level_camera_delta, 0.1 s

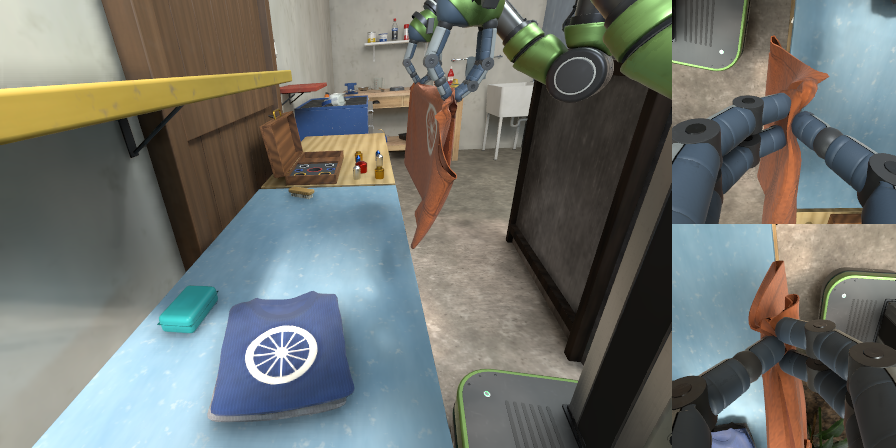R 220 44 936, -8 100 1, 99 8 -8, 0, tips 0 -8 144, 12 4 146, -12 3 146. L 185 44 555, -9 100 2, -99 -9 8, 0, tips 0 13 145, 12 -4 147, -12 -4 146. Base. Camera 389, -3 43 90, 100 6 0

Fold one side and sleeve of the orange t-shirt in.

R500524500t500522488i500483491m500482491 L499524499t500477488i500519490m500518491
